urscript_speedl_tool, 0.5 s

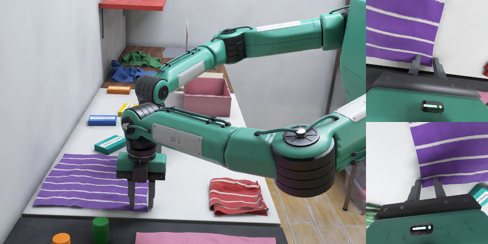R -70 554 1075, -1 100 0, -100 -1 2, 33. L -75 554 846, 0 100 0, 100 0 -2, 33. Base. Camera 570, 2 38 93, 100 -4 0

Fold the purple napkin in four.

speedl(in_tool([0.000, 0.000, 0.008, 0.00, 0.00, 0.00]), a=5) # right
rq_move(180) # right
speedl(in_tool([0.001, 0.000, 0.008, 0.00, 0.00, 0.00]), a=5) # left
rq_move(179) # left
set_base([0.000, 0.000, 0.000])
